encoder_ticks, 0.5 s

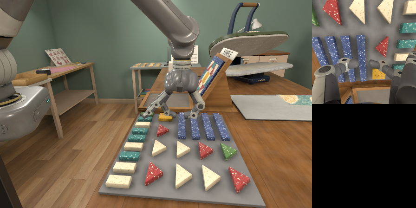R joints 20 35 17 99 -27 57 -163, 612 -69 59, -2 1 -100, -86 50 2, 24, tips 0 -25 158, 30 122 159, 0 22 160, -30 122 159. Torso joints 791. Base. Camera 365 -609 340, 26 89 -36, 95 -30 -4
2279,2444,2240,3180,1736,2694,195,24,0,-25,158,30,122,159,0,22,160,-30,122,159,791,0,0,2048

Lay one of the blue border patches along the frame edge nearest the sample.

2284,2476,2247,3172,1723,2668,159,24,0,-25,158,30,125,156,0,23,160,-30,125,156,791,0,0,2048
